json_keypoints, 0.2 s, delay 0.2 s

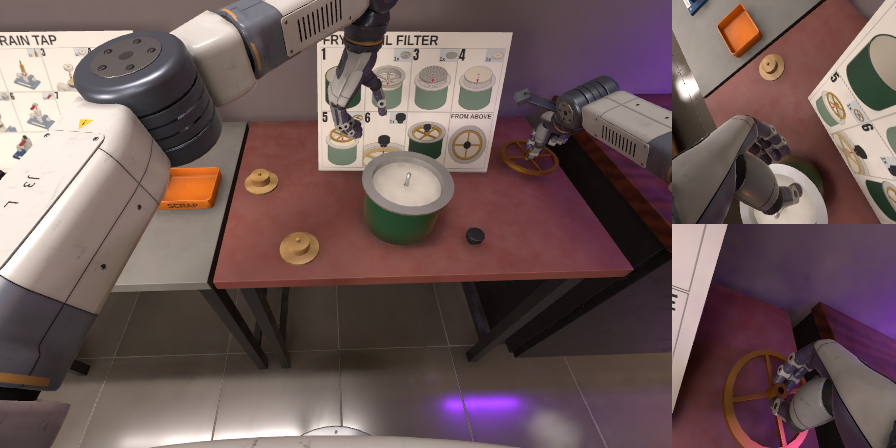R 746 -486 41, 4 -2 -100, 88 -47 4, 12, tips 16 33 123, 23 62 125, 6 59 125, -10 40 61, -21 39 55. L 653 -62 195, 6 -54 -84, 8 -84 54, 38, tips 15 -20 125, 21 -73 125, 4 -73 125, -12 -74 122, -28 -75 109. Base. Head 0 51. Camera 127 -1 531, 62 0 -78, 0 -100 0
{"right": {"points": [741.1, -484.2, 161.2, 731.4, -478.8, 40.6, 759.6, -493.9, 41.9], "thumb": [15.7, 33.5, 123.3], "index": [23.5, 61.8, 125.5], "middle": [5.9, 59.1, 124.6], "ring": [-9.6, 39.9, 61.1], "little": [-21.0, 39.3, 55.4]}, "left": {"points": [646.1, 2.6, 295.9, 655.6, -85.9, 210.4, 651.2, -37.4, 179.2], "thumb": [15.0, -20.4, 124.5], "index": [20.8, -73.1, 125.4], "middle": [4.1, -73.4, 125.4], "ring": [-12.2, -74.2, 121.6], "little": [-27.7, -75.4, 109.0]}, "base": [0.0, 0.0, 0.000], "head": [0.001, 0.899]}

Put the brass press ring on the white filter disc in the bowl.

{"right": {"points": [740.9, -483.1, 252.6, 736.2, -480.9, 132.3, 754.4, -489.3, 133.1], "thumb": [17.6, 57.5, 113.1], "index": [21.5, 46.5, 119.6], "middle": [5.4, 48.4, 119.2], "ring": [-9.6, 40.4, 57.6], "little": [-21.2, 40.9, 52.0]}, "left": {"points": [645.1, 3.0, 296.5, 654.8, -85.5, 211.1, 650.4, -37.1, 179.9], "thumb": [15.1, -20.5, 124.5], "index": [20.5, -73.6, 125.4], "middle": [4.1, -73.6, 125.5], "ring": [-12.1, -74.1, 121.5], "little": [-27.6, -76.3, 109.0]}, "base": [0.0, 0.3, 0.000]}
